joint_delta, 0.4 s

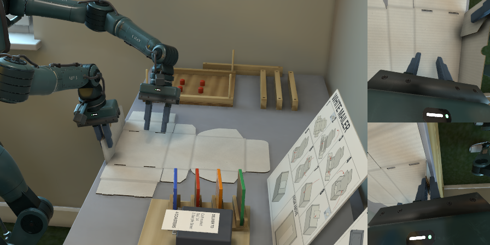R joints 84 33 -104 108 70 -64 -11, 445 -75 852, 20 16 -97, -98 0 -20, 8. L joints 79 17 -94 58 -73 67 -65, 564 33 859, -7 -41 -91, -99 17 0, 40. Torso joints 393. Base. Camera 801 -1561 1575, -9 91 -40, 99 11 2

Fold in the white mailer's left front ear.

R498500499498500502497492 L556710473782421457633460 B500500500
